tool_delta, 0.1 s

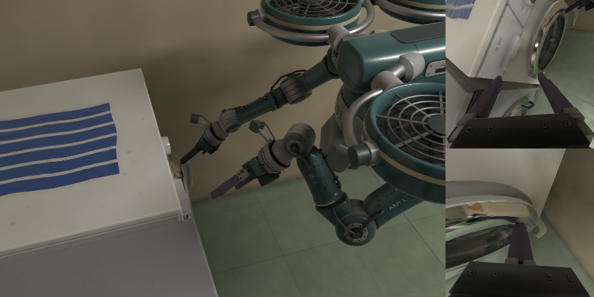R -151 1022 1081, -67 74 7, 28 17 95, 0. L -6 778 720, -65 75 12, 60 41 69, 80. Camera 1595, -2 67 74, 100 2 0

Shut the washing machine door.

R509495509500500500500 L500500500
